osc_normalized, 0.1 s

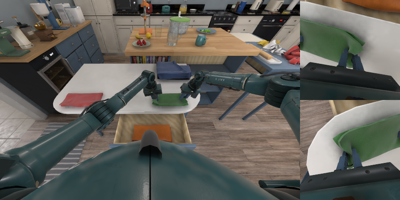R 581 -229 819, 10 24 -96, 0 97 24, 16. L 574 -40 819, 10 -25 -96, 1 97 -25, 16. Base. Head 0 49. Camera 106 0 1340, 66 0 -75, 0 -100 0

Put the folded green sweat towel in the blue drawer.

[0.000, 0.005, 0.000, 0.002, -0.004, 0.000, 0.85, 0.000, -0.003, 0.001, -0.004, -0.005, -0.001, 0.85, 0.000, 0.000, 0.000, 0.000, 0.000]
